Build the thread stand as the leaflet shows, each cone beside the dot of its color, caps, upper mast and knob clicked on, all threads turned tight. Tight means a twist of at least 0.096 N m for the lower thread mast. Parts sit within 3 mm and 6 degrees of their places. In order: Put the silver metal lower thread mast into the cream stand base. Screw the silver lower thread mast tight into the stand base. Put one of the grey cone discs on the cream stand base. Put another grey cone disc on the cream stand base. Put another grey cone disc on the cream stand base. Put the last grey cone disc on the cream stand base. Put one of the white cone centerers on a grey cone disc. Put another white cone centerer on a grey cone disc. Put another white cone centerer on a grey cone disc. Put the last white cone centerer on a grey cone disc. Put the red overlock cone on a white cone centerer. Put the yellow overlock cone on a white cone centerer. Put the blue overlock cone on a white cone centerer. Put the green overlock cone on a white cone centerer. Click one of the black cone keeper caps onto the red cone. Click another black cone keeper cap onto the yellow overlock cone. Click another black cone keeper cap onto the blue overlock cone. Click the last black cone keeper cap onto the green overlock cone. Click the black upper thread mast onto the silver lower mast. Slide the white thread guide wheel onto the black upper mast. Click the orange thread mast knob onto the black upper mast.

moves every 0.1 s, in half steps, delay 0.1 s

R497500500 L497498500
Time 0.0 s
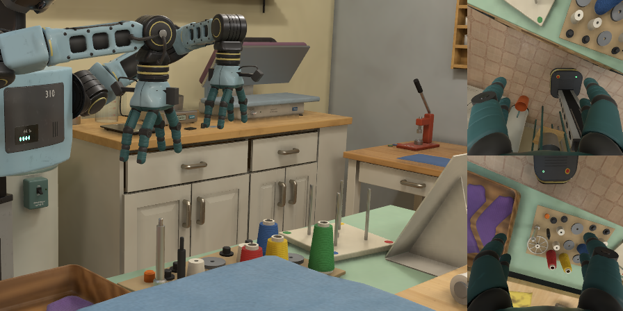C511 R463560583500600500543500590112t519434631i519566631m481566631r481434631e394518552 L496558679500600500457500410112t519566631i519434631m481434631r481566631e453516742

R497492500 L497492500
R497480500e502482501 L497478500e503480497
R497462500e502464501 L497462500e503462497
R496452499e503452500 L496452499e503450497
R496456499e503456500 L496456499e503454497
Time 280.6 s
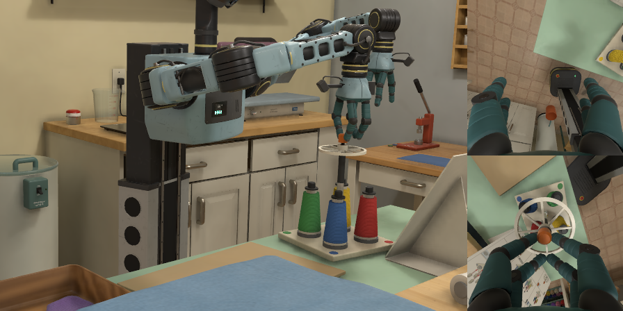C511 R570561663500600500468500595018t519482631i519516631m481510630r481494630e501523633 L603550753500600500451500413112t519566631i519434631m481434631r481566631e564509818

hold
Rt500508498i500487495m500492497r500508497
Rt500515494i500476488m500481490r500518489
Rt500522489i500466479m500472482r500527481
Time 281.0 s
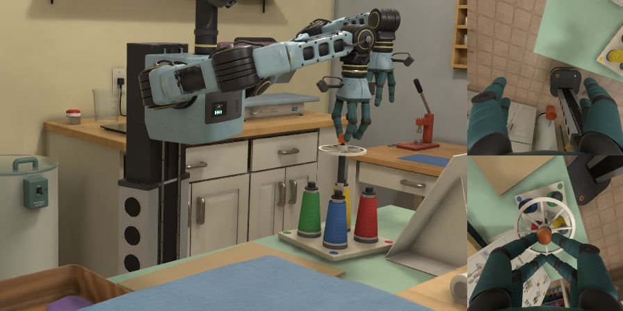C511 R570561663500600500468500595017t519483631i519516631m481508629r481496629e501523633 L603550753500600500451500413112t519566631i519434631m481434631r481566631e564509818

hold
R497504500t500522490
R497510500500498500500i500466480
R497514500
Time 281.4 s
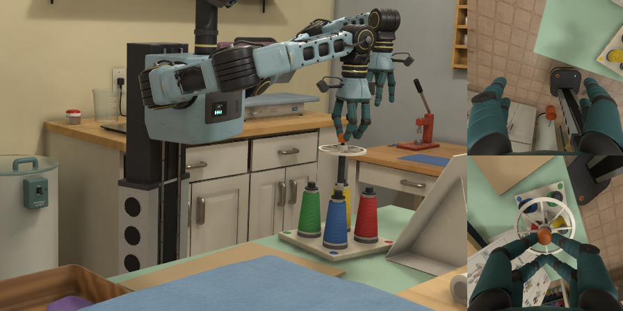C511 R570561663500600500468500595015t518484630i519515631m481507629r481497628e501523633 L603550753500600500451500413112t519566631i519434631m481434631r481566631e564509818

R496516499
R496516499
R496520499
hold
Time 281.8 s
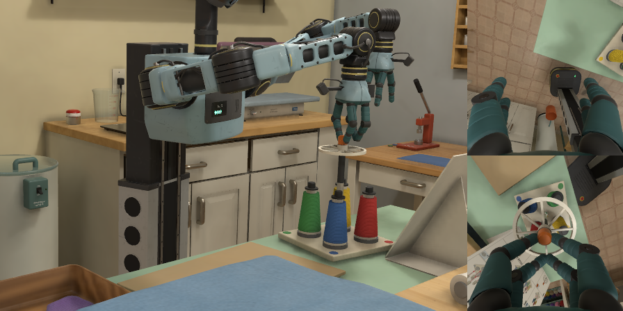C511 R570563663500600500467500594015t518484630i519515631m481507629r481497628e501524633 L603550753500600500451500413112t519566631i519434631m481434631r481566631e564509818

hold
R498510499
R497504497
R497496497
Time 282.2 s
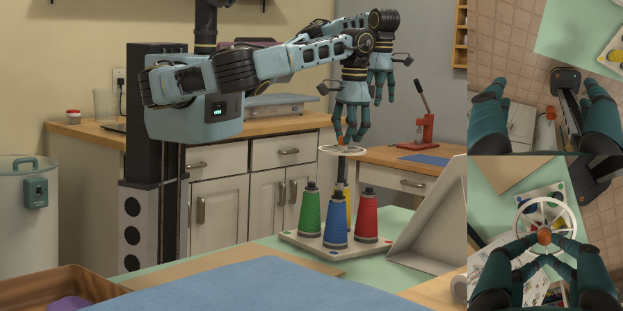C511 R570563663500600500467500594015t518484630i519514630m481507629r481497628e501524633 L603550753500600500451500413112t519566631i519434631m481434631r481566631e565509818

R497492497
R496492499
hold
hold
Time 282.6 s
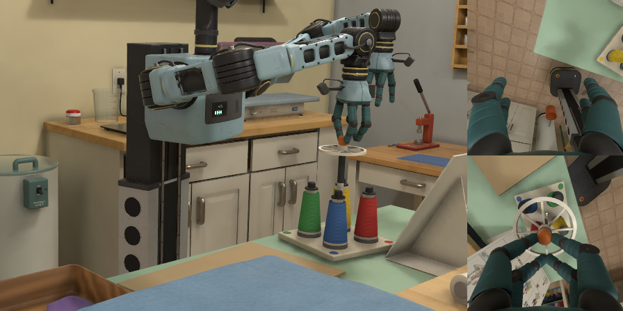C511 R570563663500600500467500594015t518484630i519515631m481507629r481497628e501524633 L603550753500600500451500413112t519566631i519434631m481434631r481566631e565509818

R496498499
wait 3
Rt500519492i500471484m500477486r500522485
Rt500508497i500487495m500490495r500510495
Rt500499500i500501500m500501500r500499500
Rt500497500i500503500m500504500r500496500
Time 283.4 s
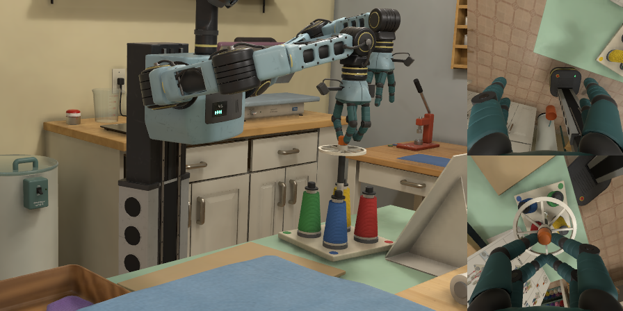C511 R570563663500600500467500594016t518483630i519515631m481507629r481497629e500524633 L603550753500600500451500413112t519566631i519434631m481434631r481566631e564509818

Rt500496500i500504500m500506500r500494500
Rt500485500i500514499m500518501r500478501
R497500500t500487501i500513500m500519502r500477502
Rt500493500
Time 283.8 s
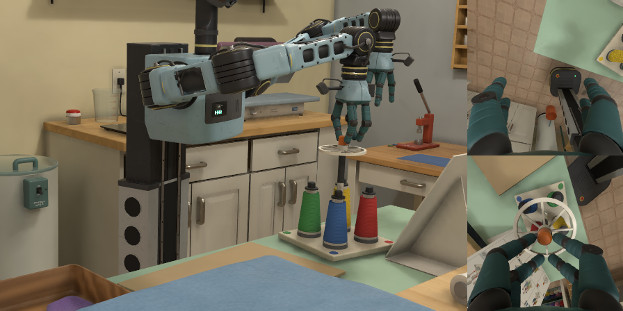C511 R570562663500600500467500594029t518476631i519521631m481515629r481488629e500524633 L603550753500600500451500413112t519566631i519434631m481434631r481566631e564509818

Ri500504500m500508501r500490501
Rt500501500r500496500
R497498500r500498500
R497474500
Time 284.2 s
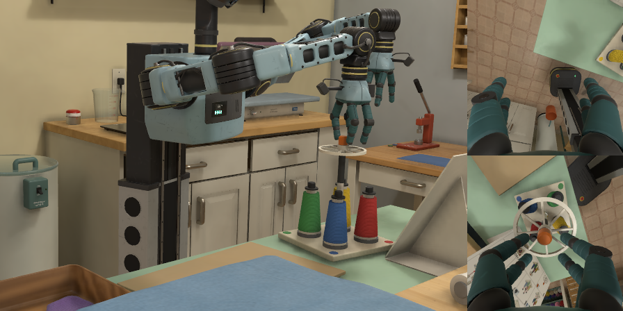C511 R570563663500600500467500594045t518469631i519531631m481529631r481470631e501524633 L603550753500600500451500413112t519566631i519434631m481434631r481566631e564509818

R494446498
R471434481e481468495
R438440458e448462469
R405462433e413476442
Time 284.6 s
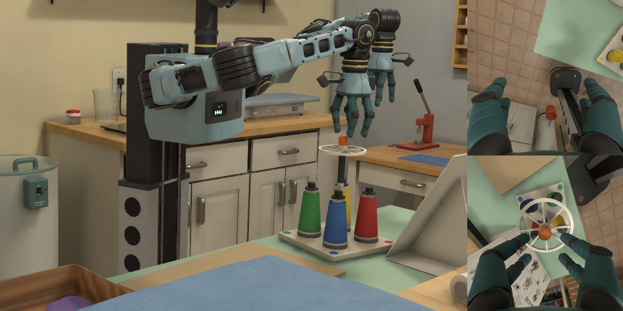C511 R569557662500600500467500594045t518470631i519531631m481530631r481470631e500522634 L603550753500600500451500413112t519566631i519434631m481434631r481566631e564509818

R381482415e390494428
R368498405
R365506402
R378508412
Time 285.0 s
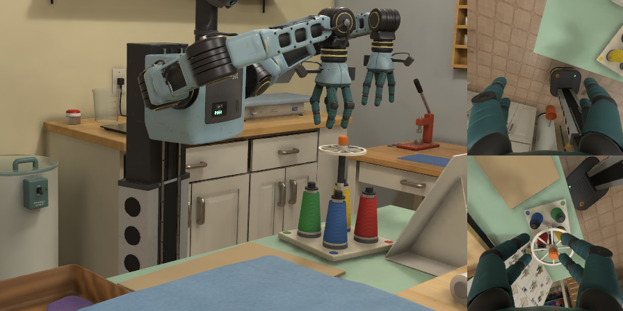C511 R554552651501600500467500594045t518470631i519531631m481530631r481470631e485520624 L603550753500600500451500413112t519566631i519434631m481434631r481566631e564509818

R396508428
R429504453
R459502474
hold
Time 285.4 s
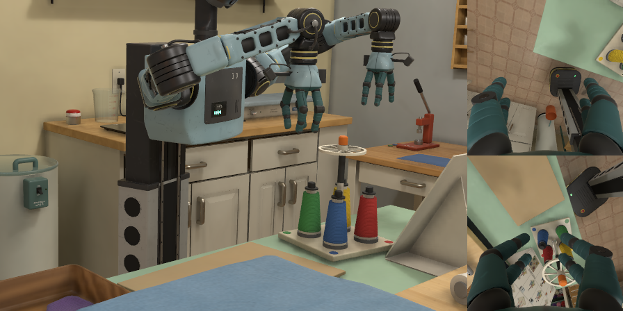C511 R537553639501600500467500594045t518470631i519531631m481530631r481470631e468524616 L602550753500600500451500413112t519566631i519434631m481434631r481566631e565509818

hold
hold
hold
hold
